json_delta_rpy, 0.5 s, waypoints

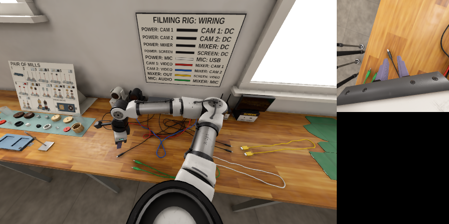R 518 300 939, -17 27 -95, 85 53 0, 23. Base. Camera 251 10 1461, 71 8 -70, 12 -99 0

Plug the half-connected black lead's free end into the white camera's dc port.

{"arm": {"position": {"x": -10.8, "y": 2.9, "z": -12.1}, "rotation": {"roll": -0.1, "pitch": 0.0, "yaw": 4.5}}, "base": {"forward": 0.2, "left": 0.0, "turn_left": 0.0}}
